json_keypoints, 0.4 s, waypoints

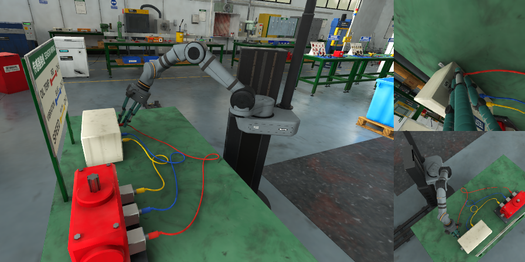R 159 -684 65, 24 -47 -85, -42 74 -53, 27. Base. Camera 1120 -276 539, -89 -3 -45, -6 100 6
{"arm": {"points": [130.0, -626.6, 166.7, 169.2, -700.9, 77.8, 149.6, -666.1, 52.6]}, "base": [0.0, 0.0, 0.000]}

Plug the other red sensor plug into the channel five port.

{"arm": {"points": [128.0, -622.8, 173.7, 167.3, -697.3, 85.0, 147.5, -662.1, 59.5]}}
